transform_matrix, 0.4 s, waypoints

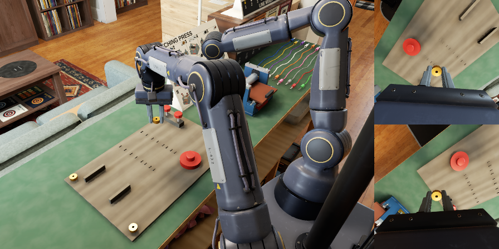R 446 -190 180, 0 -1 -100, 46 89 -1, 24. L 538 -18 180, 0 0 -100, 79 61 0, 24. Base. Camera -11 498 773, 49 -60 -64, -77 -64 1
right matrix: -0.888 0.460 -0.003 0.446 0.460 0.888 -0.007 -0.190 -0.001 -0.008 -1.000 0.180; gripper: 0.024
left matrix: -0.610 0.792 -0.005 0.538 0.792 0.610 -0.001 -0.018 0.003 -0.004 -1.000 0.180; gripper: 0.024
base: 0.000 0.000 0.000

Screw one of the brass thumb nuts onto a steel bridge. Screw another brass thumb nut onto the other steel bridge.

right matrix: -0.888 0.460 -0.003 0.446 0.460 0.888 -0.007 -0.191 -0.001 -0.007 -1.000 0.180; gripper: 0.000
left matrix: -0.610 0.792 -0.005 0.538 0.792 0.610 0.000 -0.019 0.003 -0.004 -1.000 0.180; gripper: 0.000
base: 0.001 -0.060 0.000
